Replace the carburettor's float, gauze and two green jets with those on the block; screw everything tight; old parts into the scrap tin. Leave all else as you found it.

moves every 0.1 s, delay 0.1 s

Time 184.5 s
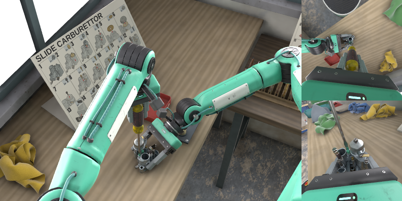C550 R492760409428546448442502582075e617717472 L492704408499600503408500461031e460672323

L500499498501455500500e502493499
L500499498500447500500
L500499498500447500500e503490499
L500499498500446500500
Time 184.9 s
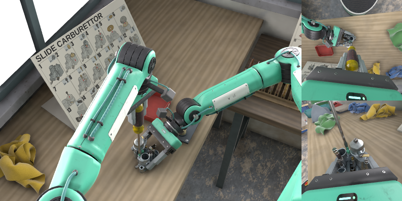C550 R492760409428546448442501582075e617717472 L492703408498600502448500415031e461668322

L500499498501446500500e503491500
L501499498500446500500
L500499498500446500500e504490500
L500499498500447500500
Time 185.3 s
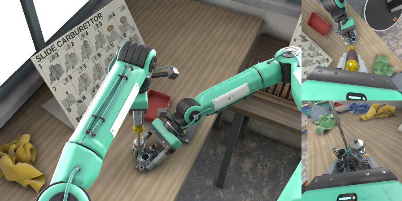C550 R492760409428546448442502582075e617717472 L492703408497600499526500403031e462663322

L500499498500447500500e504491500
L501499498500447500500
L501499498500446500500e504490499
L501499498500446500500
